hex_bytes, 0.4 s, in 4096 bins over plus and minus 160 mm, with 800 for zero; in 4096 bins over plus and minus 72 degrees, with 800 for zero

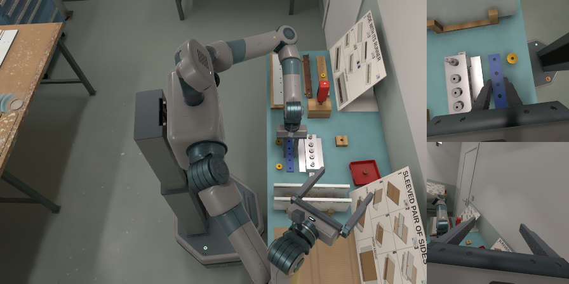R 246 884 371, 68 12 72, 73 -17 -66, 128. L 185 1435 766, -2 96 -28, -100 0 7, 34. Base. Camera 2300, -10 85 51, 99 12 0

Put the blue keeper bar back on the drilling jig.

8008008008008008000008A37EA5D8800800800FF9800800800
